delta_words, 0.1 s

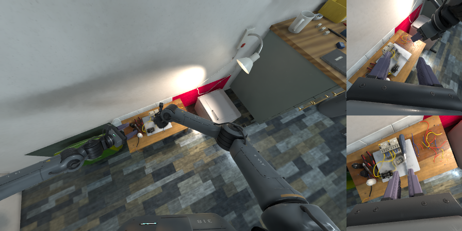R -82 768 303, -9 90 42, 98 0 21, 20. L -249 657 194, 54 56 62, 75 0 -66, 60. Base. Head -2 67. Camera 1321, 0 92 39, 100 0 0

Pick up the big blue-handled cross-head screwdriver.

R down 22 tipaway 0 L down 22
